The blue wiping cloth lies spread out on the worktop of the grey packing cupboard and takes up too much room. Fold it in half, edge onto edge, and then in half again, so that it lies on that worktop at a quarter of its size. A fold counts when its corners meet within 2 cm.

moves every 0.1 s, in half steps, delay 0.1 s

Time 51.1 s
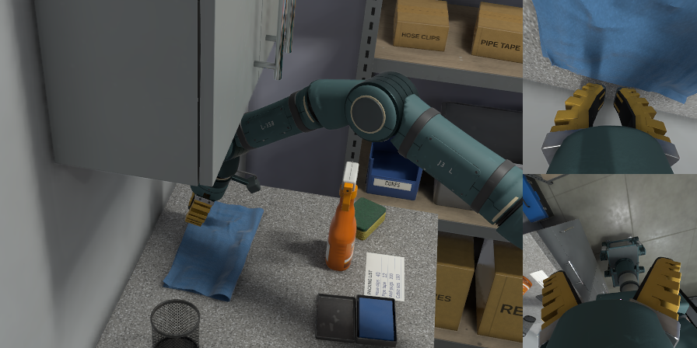C536 R678703549500600500595500469087e708610483 L479751561466594506490502401015e555660518

L505500532498524507500
L501500520498514504500
L500500510
hold
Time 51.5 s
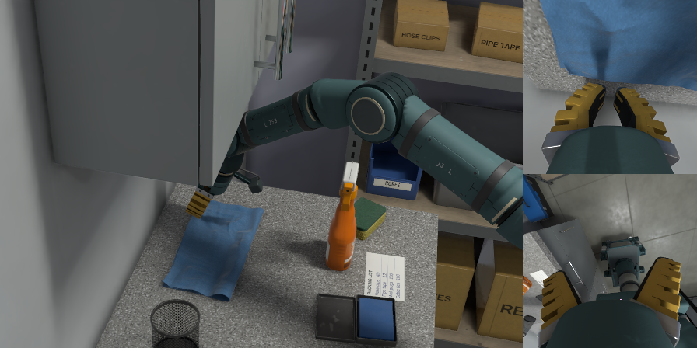C536 R678703549500600500595500469087e708610483 L479751566463593509475500403015e556662520

hold
L497508510508502501500
L495518522517502502500
L492526532522504503500
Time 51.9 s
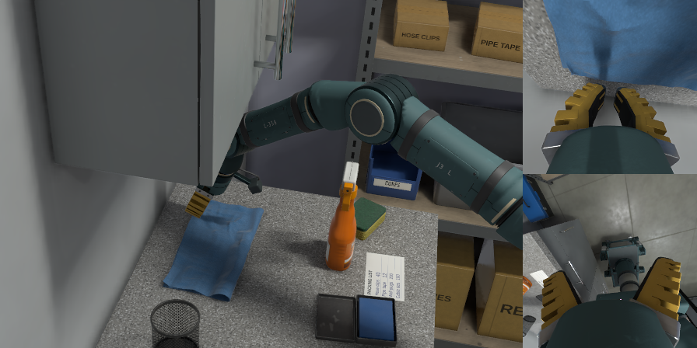C536 R678703549500600500595500469087e708610483 L479752568463592513475503403015e556662519

L492524535525504503500
L493522536524504504500
L494520538521504504500
L502516542
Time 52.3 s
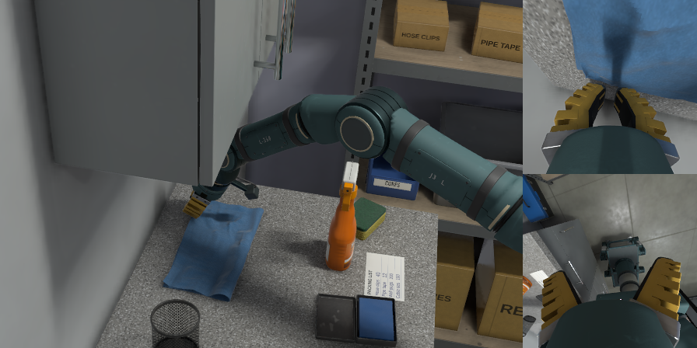C536 R678703549500600500595500469087e708610483 L478757575462588528472518406015e552667517

L505512542
L510504545
L508502539
L510500535
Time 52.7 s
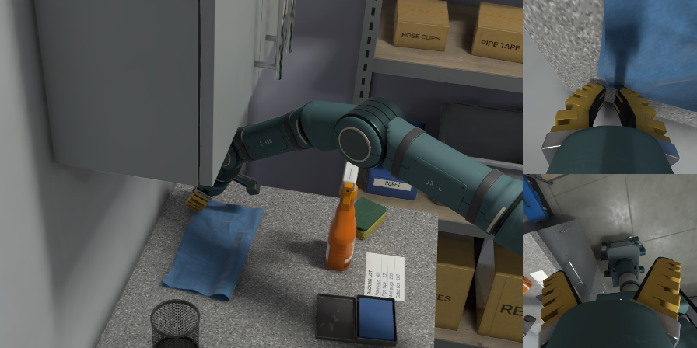C536 R678703549500600500595500469087e708610483 L479759584462587532471521407015e553674520

L508502529
L507502522
L505500516503500500500
L502488506
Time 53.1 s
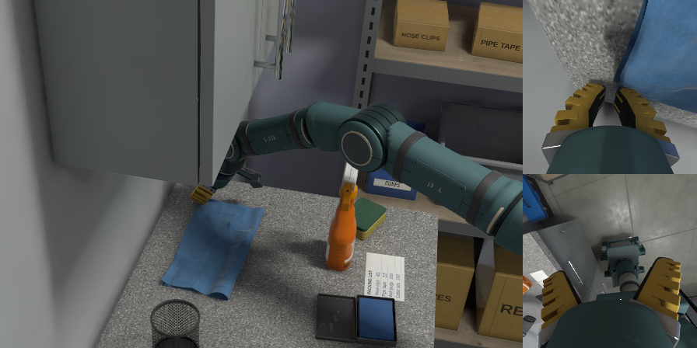C536 R678703549500600500595500469087e708610483 L480759589462587532471521407015e555678523

L502474493499500498500
L508462471493500495500e506446495
L516464449490500490500
L518472432484498487500
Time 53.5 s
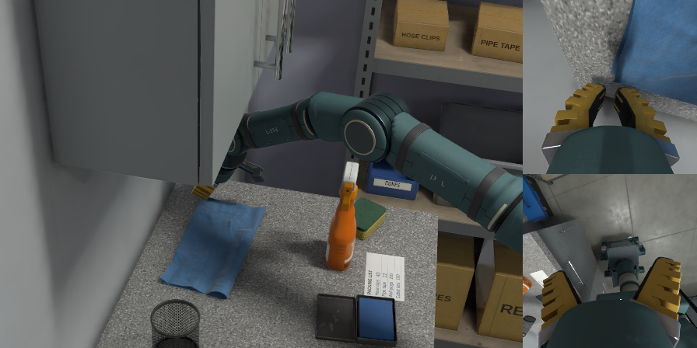C536 R678703549500600500595500469087e708610483 L482754586463588530472520406015e555673523

L518480422479498483500
L512490424479500483500
L507496431482500484500
L503500446484498487500
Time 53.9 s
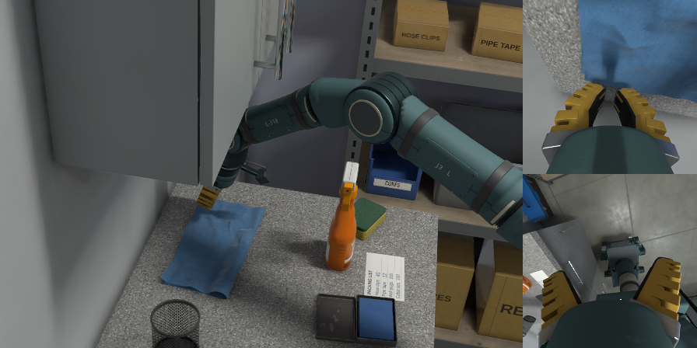C536 R678703549500600500595500469087e708610483 L485750571473595518474511404015e555661518

L502500460488498492500
L504502479493500495500
hold
L500500500
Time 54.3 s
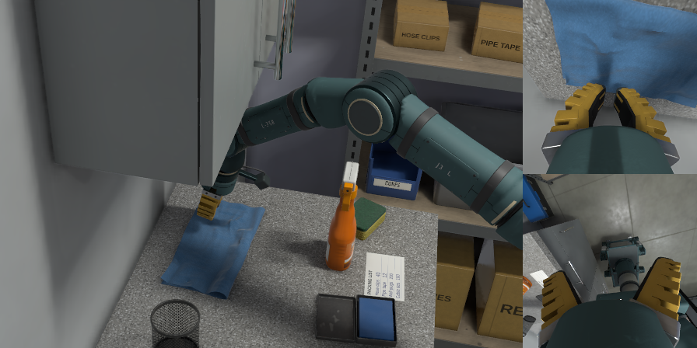C536 R678703549500600500595500469087e708610483 L485750564478597511475506403015e554659516

hold
L500500497499500498537
L507502479495500491500
L511506463492502483500
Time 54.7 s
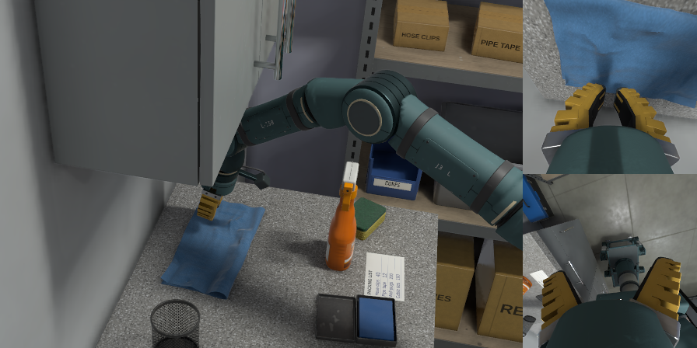C536 R678703549500600500595500469087e708610483 L486750564480597511475505403015e554659516

L514508450488502479500
L516512446486502476500
L513524459488500479500
L508538471492500483500
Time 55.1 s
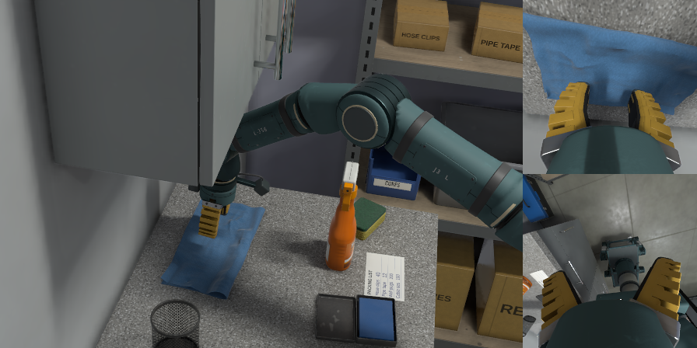C536 R678703549500600500595500469087e708610483 L489752553495600502474501403053e551659512

L504542486
L501538494
L501528502
L500520500
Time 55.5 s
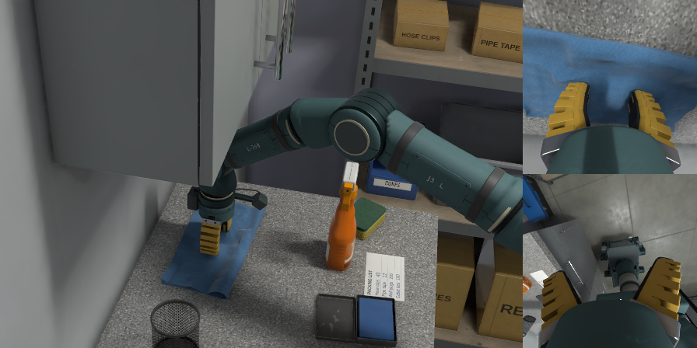C536 R678703549500600500595500469087e708610483 L489760551500600500474500403054e549665512

L500512500
hold
L500506500500500500490
L500506500499500498490
L500506500499500498490
